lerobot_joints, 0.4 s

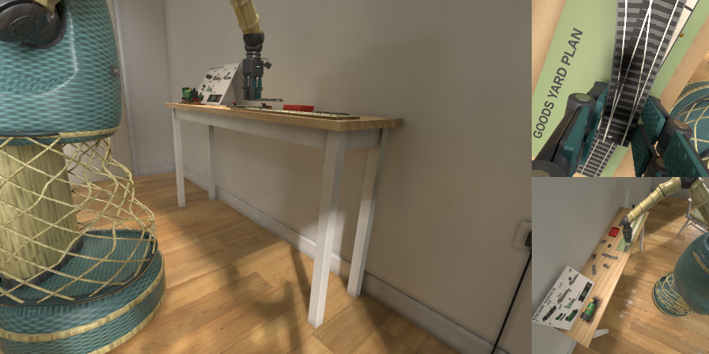R joints 131 -9 49 91 -38 -54 113, 655 249 863, 0 0 -100, -73 -68 0, 34. Torso joints 490. Base. Camera 599 -930 855, 10 95 -29, 99 -10 4
{"j1.pos": 130.9, "j2.pos": -8.9, "j3.pos": 48.9, "j4.pos": 91.1, "j5.pos": -38.3, "j6.pos": -54.0, "j7.pos": 113.4, "grip.pos": 31, "t1.pos": 489.6, "forward.pos": 0.0, "left.pos": 0.0, "turn_left.pos": 0.0}

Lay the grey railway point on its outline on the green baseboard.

{"j1.pos": 131.3, "j2.pos": -11.0, "j3.pos": 48.1, "j4.pos": 92.0, "j5.pos": -37.2, "j6.pos": -51.7, "j7.pos": 122.4, "grip.pos": 22, "t1.pos": 491.1, "forward.pos": -0.1, "left.pos": 0.0, "turn_left.pos": 0.0}
